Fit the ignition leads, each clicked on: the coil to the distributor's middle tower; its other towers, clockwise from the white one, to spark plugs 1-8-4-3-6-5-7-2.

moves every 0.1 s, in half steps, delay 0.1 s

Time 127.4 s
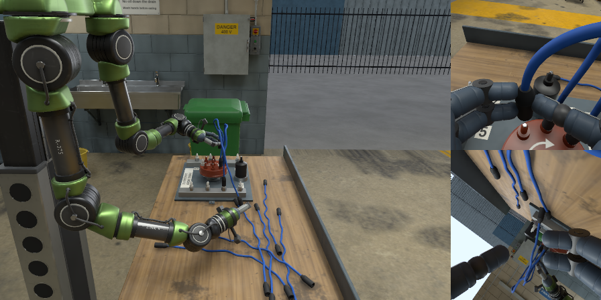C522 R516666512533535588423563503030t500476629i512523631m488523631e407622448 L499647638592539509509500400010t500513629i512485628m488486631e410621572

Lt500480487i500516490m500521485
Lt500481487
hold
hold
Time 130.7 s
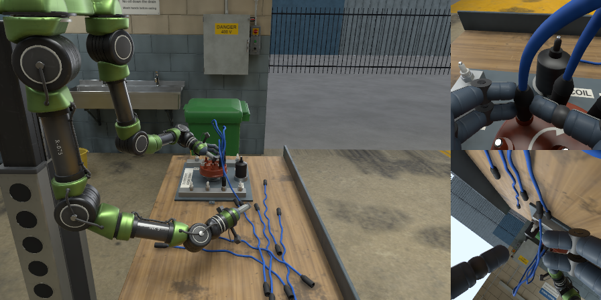C522 R516666512533535588423563503030t500476629i512523631m488523631e407622448 L500662637590542513510509401009t500511627i512484629m488485631e410621572

L497502499t500495497i500505499m500506498
Lt500501500i500500501m500499500
L497502499t500502500i500499500m500498500
Lt500503500i500497500m500496500
Lt500503500i500496500m500495500
Lt500507501i500495500m500495500
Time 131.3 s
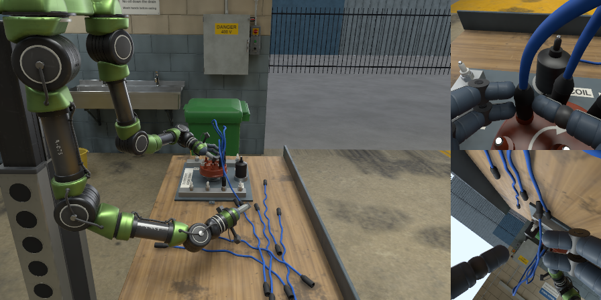C522 R516666512533535588423563503030t500476629i512523631m488523631e407622448 L500663637590542512509509401015t500515627i512482630m488483631e410621572

Lt500507501i500495500m500497499
Lt500505502i500499501
Li500501501
R502500499 L496496498
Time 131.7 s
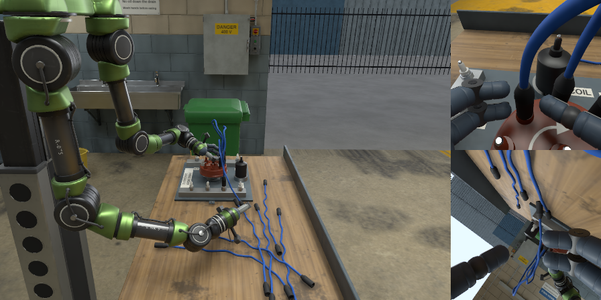C522 R516666512533535588423563503030t500476629i512523631m488523631e407622448 L500663637590542512509509401026t500521629i512477630m488479631e410621572

R516500499502502503500 L493480497
R537502498503506508500 L485460498
R566504496504510514500 L467434497
R592508497504514518500 L445414495499498498500
